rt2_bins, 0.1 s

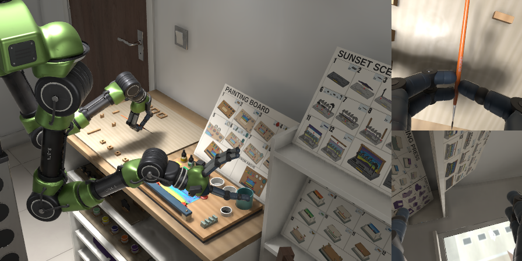R 397 -549 1130, 68 -69 24, -17 17 97, 126, tips 0 -75 146, 12 74 147, -12 74 147. L 556 170 889, -2 9 -100, 98 18 0, 1, tips 0 10 129, 12 -8 130, -12 -8 130. Base. Camera -434 -1355 1952, 55 66 -51, 77 -64 1

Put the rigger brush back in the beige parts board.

0 128 128 128 128 128 128 0 128 128 128 128 128 128 128 128 128 128 129 120 126 128 126 255 128 128 128 128 128 128 128 128 128 128 128 128
